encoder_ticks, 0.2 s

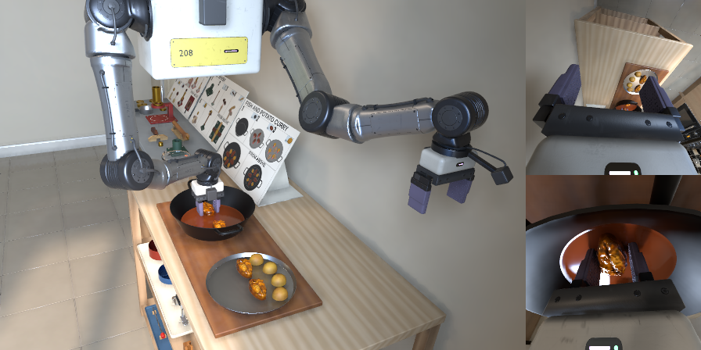R joints 21 6 -125 95 14 -79 -56, -9 23 36, 0 1 -100, 1 100 1, 45. L joints 54 -8 20 62 -23 -112 -15, 665 258 387, 0 1 -100, 0 -100 -1, 94. Torso joints 760. Base. Camera 1157 -384 786, -79 41 -45, 44 90 5
2283,2112,628,3130,2204,1152,1408,45,2666,1952,2279,2751,1783,776,1881,94,760,0,0,2048

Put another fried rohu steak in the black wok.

2291,2109,621,3145,2210,1142,1418,45,2667,1952,2279,2751,1783,776,1881,94,760,0,0,2048
